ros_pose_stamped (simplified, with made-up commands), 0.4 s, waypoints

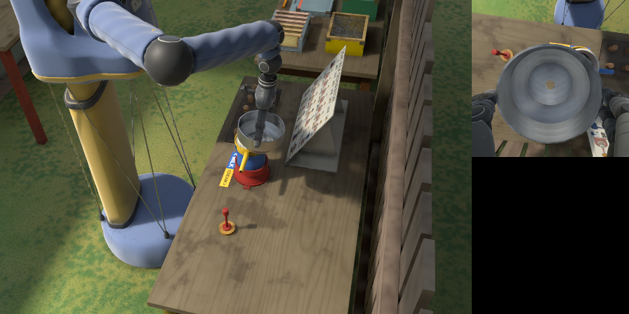R 621 -345 331, -10 0 -100, 11 99 -1, 152, tips 0 -93 176, 15 88 178, -15 89 178. Base. Camera 698 -1681 1507, -9 70 -71, 100 9 -4
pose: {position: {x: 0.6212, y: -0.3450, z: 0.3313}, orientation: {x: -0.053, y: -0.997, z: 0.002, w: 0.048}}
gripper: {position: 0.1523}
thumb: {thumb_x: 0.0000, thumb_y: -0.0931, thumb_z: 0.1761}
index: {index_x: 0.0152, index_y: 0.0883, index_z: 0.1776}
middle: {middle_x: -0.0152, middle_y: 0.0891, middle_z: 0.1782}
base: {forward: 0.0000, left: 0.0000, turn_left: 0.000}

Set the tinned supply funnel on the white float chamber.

pose: {position: {x: 0.5911, y: -0.2717, z: 0.3320}, orientation: {x: -0.052, y: -0.998, z: -0.002, w: 0.044}}
gripper: {position: 0.1447}
thumb: {thumb_x: 0.0000, thumb_y: -0.0662, thumb_z: 0.1846}
index: {index_x: 0.0152, index_y: 0.0654, index_z: 0.1836}
middle: {middle_x: -0.0152, middle_y: 0.0697, middle_z: 0.1840}
